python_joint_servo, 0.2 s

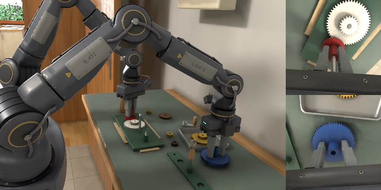R joints -18 58 -45 66 20 63 77, 602 -259 927, 0 0 -100, 100 -7 0, 32. L joints -46 44 -37 102 8 47 122, 450 83 940, 0 0 -100, -93 -37 0, 17. Torso joints 543. Base. Camera 106 -772 1330, 40 86 -32, 91 -40 5
right.servo_j([-0.320, 1.018, -0.789, 1.151, 0.343, 1.100, 1.343])
right.gripper.move(0.032)
left.servo_j([-0.799, 0.776, -0.648, 1.774, 0.143, 0.812, 2.124])
left.gripper.move(0.017)
torso.move(0.543)
base.move(0.000, 0.000, 0.000)

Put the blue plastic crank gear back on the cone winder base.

right.servo_j([-0.320, 1.019, -0.788, 1.148, 0.343, 1.103, 1.343])
right.gripper.move(0.026)
left.servo_j([-0.797, 0.777, -0.647, 1.773, 0.143, 0.811, 2.123])
left.gripper.move(0.032)
